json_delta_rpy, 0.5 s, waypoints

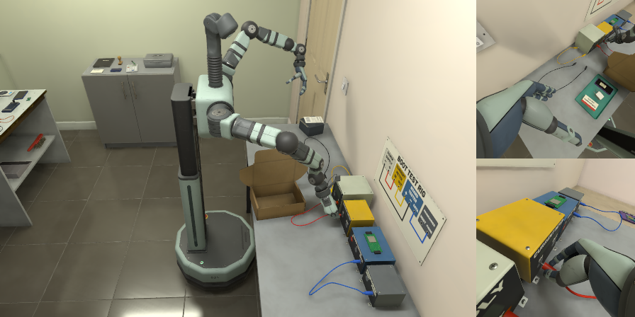R 587 -388 51, 52 13 -85, 0 -99 -15, 2, tips 13 28 104, 13 50 105, 6 36 57, -8 35 50. L 472 250 372, -61 -42 -68, -79 23 57, 81, tips 13 10 103, 18 -89 104, 3 -89 105, -11 -90 102. Base. Camera 109 -1403 1150, 3 80 -60, 100 -4 -1

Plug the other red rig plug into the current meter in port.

{"right": {"position": {"x": 1.4, "y": 0.8, "z": -0.5}, "grip": 0.00, "thumb": {"thumb_x": 0.7, "thumb_y": 6.1, "thumb_z": -1.7}, "index": {"index_x": 1.5, "index_y": -7.3, "index_z": -2.1}, "middle": {"middle_x": -0.1, "middle_y": 0.6, "middle_z": -0.3}, "ring": {"ring_x": 0.0, "ring_y": 0.0, "ring_z": -0.3}}, "left": {"position": {"x": 0.5, "y": 0.3, "z": -0.2}, "rotation": {"roll": 0.0, "pitch": -0.1, "yaw": 0.0}}}
